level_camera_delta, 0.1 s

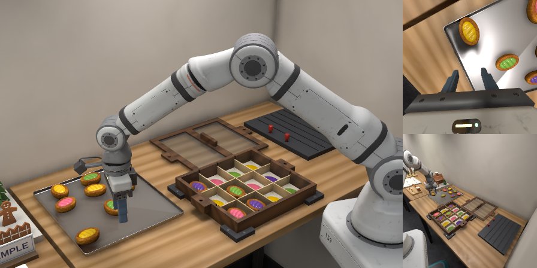R -196 794 1105, 1 100 0, -35 0 94, 51. Base. Camera 869, 1 46 89, 100 -1 0

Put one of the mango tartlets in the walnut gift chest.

R456507487499481501500 B500500500
